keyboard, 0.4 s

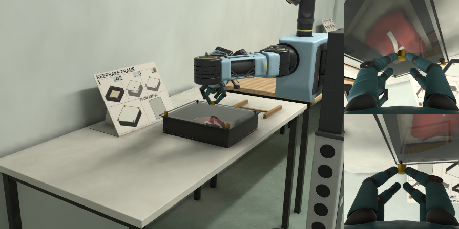R 195 472 1970, -53 71 47, -65 1 -76, 12, tips 20 -14 132, 19 14 131, -19 10 131, -19 -10 131. L 173 472 1758, -13 91 40, -95 0 -30, 13, tips 19 14 131, 19 -15 130, -19 -26 131, -19 26 131. Base. Camera 1446, 0 30 96, 100 0 0

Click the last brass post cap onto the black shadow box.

R> a18 f3 w16 q4 x12 L> d47 f4 w24 e4 x13
